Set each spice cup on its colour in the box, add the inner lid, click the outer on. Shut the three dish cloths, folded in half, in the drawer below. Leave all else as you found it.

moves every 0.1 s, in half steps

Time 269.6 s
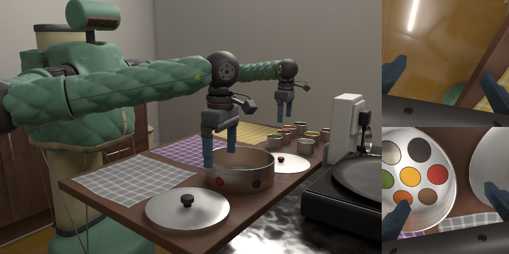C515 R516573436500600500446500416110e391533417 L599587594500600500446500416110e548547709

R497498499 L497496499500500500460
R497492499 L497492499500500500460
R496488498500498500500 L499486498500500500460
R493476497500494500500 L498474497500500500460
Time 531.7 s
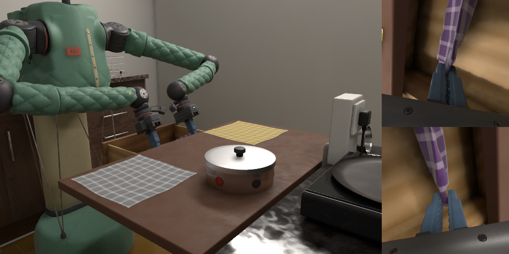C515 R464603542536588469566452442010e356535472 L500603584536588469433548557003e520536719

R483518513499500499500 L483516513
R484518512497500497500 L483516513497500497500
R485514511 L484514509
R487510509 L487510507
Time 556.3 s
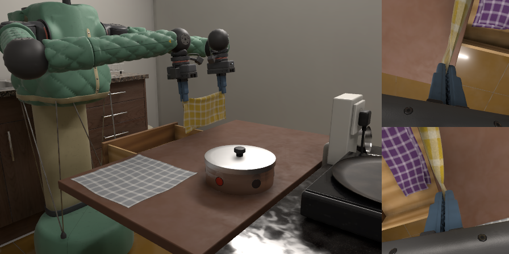C515 R490556543508599492573489433002e381510476 L529556585508599493426511567002e527511715

R439498499497498497500 L438496500497500497500
R439498499497498497500 L438496500497500497500
R439496499497500497500 L438498500497498497500
R441498501497500497500 L435500500497498497500
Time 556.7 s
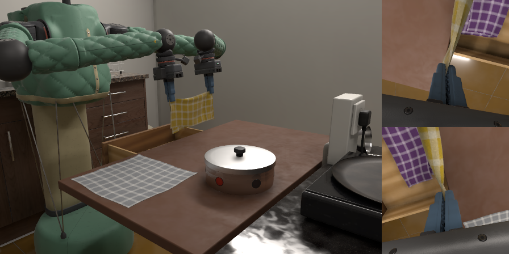C515 R478556542511599491574486434002e371510472 L516556585511599491426514566002e527512715

R442506499496498496500 L438506500497498497500
R443516498496498496500 L442514499496500496500
R455530498496498496500 L455530498495500494500
R469542499495500494500e476520495 L469542499495500494500e499520499
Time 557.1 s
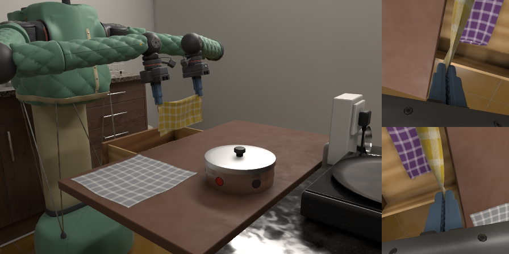C515 R468558542514598488574482435002e362513468 L506558585514598488426518565002e527515714

R484552501495500494500 L483552499495500494500
R493556498495500494500 L494556500495500494500
R499558499495500494500 L499558499495500494500
R500556497495500494500 L499554499495500494500
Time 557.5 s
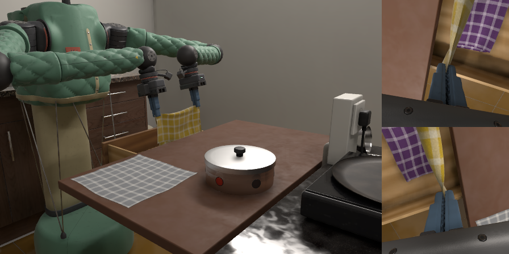C515 R465571542518597484573476436002e360518469 L503572585518597484427524564002e526520715

R500556497495500494500 L499556499493500493500
R499554499496500493500 L499554499493500493500
R499546499496500493500 L499544499
R499536499496500496500 L499536499499500496500
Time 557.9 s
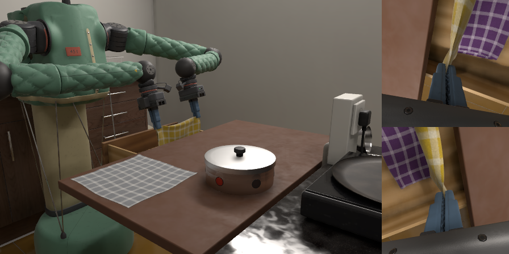C515 R466583542522596481572471437002e359524469 L503583585522596481428529563002e524525717

R499526499497500497500 L499524499499500496500
R497514500e503506503 L497514500497500497500
R497504500499500499500 L497504500
hold
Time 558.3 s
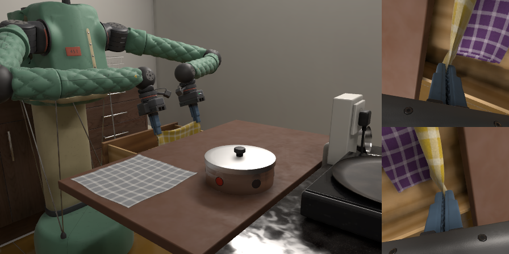C515 R466587541523595480572469437002e359526470 L504587584523595480428531563002e523527717

hold
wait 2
R500496497 L499496499
R502496496499500499500 L500496497499500499500
R503496494497500497500 L505494493497500497500
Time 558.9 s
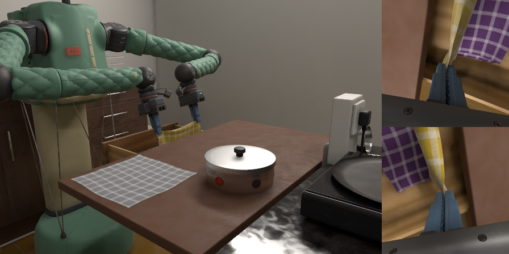C515 R466587541523595479572469437002e359526470 L504587584524595479429531563002e524527717

R506496492496500496500 L509494492496500496500
R512494489495498494500 L509494489495498494500e503498489
R515496486495498491500 L510496488495498494500
R509502489495500491500 L509502489495500491500
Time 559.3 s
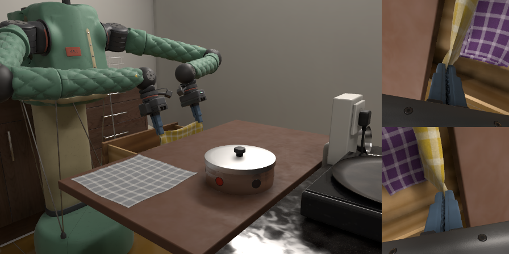C515 R469586539527593476571464439002e359525470 L506587582527593476429536561002e524526716

R502508493493500493500 L503510494495500491500
R496514501495500494500 L496516501495500494500
R493520507496500496500 L491518505496500496500
R490522507496500496500 L488520508496500496500
